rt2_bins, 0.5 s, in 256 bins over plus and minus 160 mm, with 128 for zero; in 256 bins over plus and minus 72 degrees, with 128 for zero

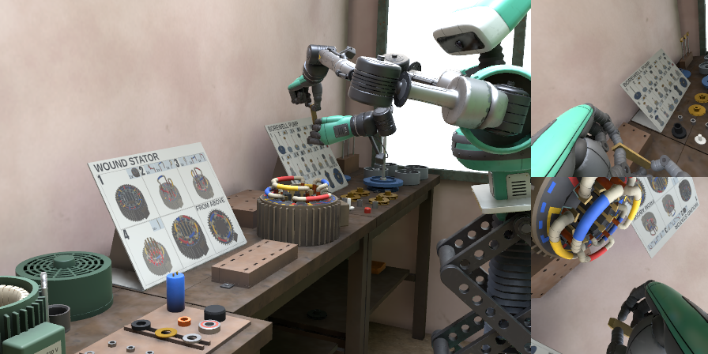R 508 -149 1024, 61 -79 -8, 75 61 -24, 3, tips 18 33 106, 18 59 108, 6 44 65, -10 43 57, -22 41 52. L 521 -129 1095, -7 -34 -94, -66 73 -21, 0, tips 18 -36 106, 20 -52 108, 7 -44 66, -10 -40 58, -21 -40 53. Base. Camera 260 1711 1250, 21 -96 -18, -98 -21 1

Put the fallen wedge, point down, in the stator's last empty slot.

0 128 129 128 128 128 128 220 127 122 128 127 135 128 128 128 133 128 125 131 128 126 130 128 128 128 128 128 128 254 128 128 128 128 128 128 128 128 128 128 126 127 128 127 127 128 128 128
